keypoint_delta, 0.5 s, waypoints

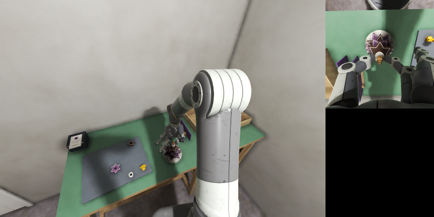R 70 711 514, 0 100 0, -95 0 -31, 22, tips 0 -25 176, 30 99 175, 0 21 178, -30 104 173. Base. Camera 854, 0 63 78, 100 0 0

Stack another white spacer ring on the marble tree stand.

R501518500495500499504500502t500499500i500501500m500501500r500502499 B500500500
